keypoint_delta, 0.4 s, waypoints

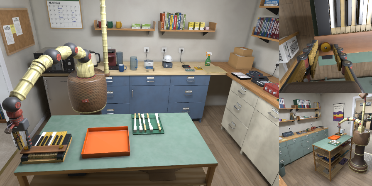R -663 753 844, 1 100 1, 100 -1 3, 36. Base. Camera 853, 1 42 91, 100 -2 0

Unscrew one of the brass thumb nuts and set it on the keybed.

R501509501517500500481501498 B500500500
